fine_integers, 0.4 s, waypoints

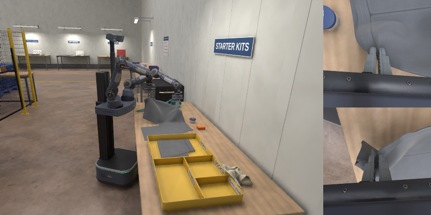R 403 -57 1085, 0 0 -100, 90 43 0, 6. L 669 74 970, 12 -36 -93, -95 -31 0, 4. Base. Camera 1079 -1921 1594, -27 92 -30, 96 29 2
40337,-5703,108464,16804,26541,-68,622,66923,7408,96968,23324,-16867,4536,443,0,0,0

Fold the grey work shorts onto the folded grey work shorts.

40534,-6029,108787,16791,26523,-98,643,67033,7244,97051,23406,-16819,4511,194,7,20,-5
